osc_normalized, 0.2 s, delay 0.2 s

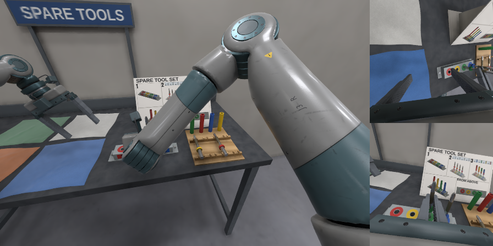R 641 39 123, 94 1 -34, 1 -100 0, 11. L 691 308 130, 0 -42 -91, 1 -91 42, 128. Base. Head -11 32. Camera 144 -16 448, 83 -17 -53, -20 -98 0

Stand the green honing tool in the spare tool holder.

[-0.003, 0.001, -0.024, 0.000, 0.000, 0.000, 1.00, 0.000, 0.000, 0.000, 0.000, 0.000, 0.000, -1.00, 0.000, 0.000, 0.000, 0.000, 0.000]
